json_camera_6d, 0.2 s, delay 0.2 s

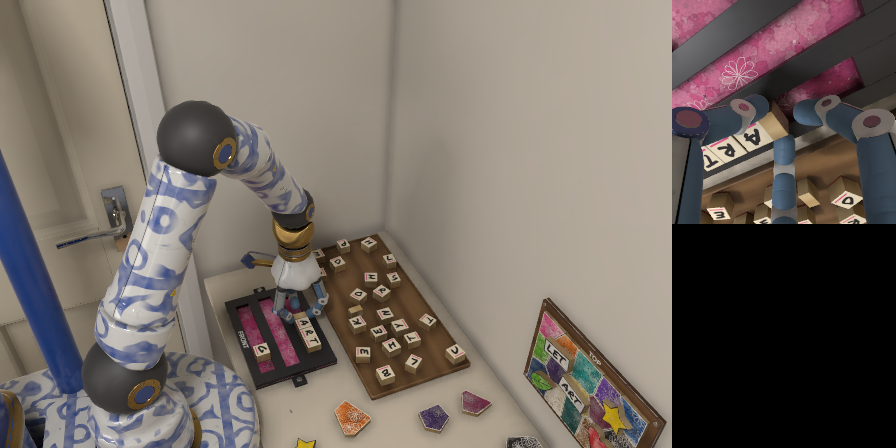R -75 168 1245, 0 79 62, 63 -48 61, 25, tips 0 -22 147, 14 9 144, -20 12 147. Camera 934, -1 -79 -62
{"arm": {"position": [-0.075, 0.168, 1.245], "rotation": [-0.775, -0.391, 0.497, 0.632, -0.477, 0.611], "gripper": 0.025, "thumb": [0.000, -0.022, 0.147], "index": [0.014, 0.009, 0.144], "middle": [-0.020, 0.012, 0.147]}}

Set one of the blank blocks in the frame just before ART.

{"arm": {"position": [-0.074, 0.171, 1.245], "rotation": [-0.775, -0.390, 0.498, 0.633, -0.476, 0.611], "gripper": 0.030, "thumb": [0.000, -0.024, 0.146], "index": [0.017, 0.011, 0.144], "middle": [-0.022, 0.013, 0.146]}}
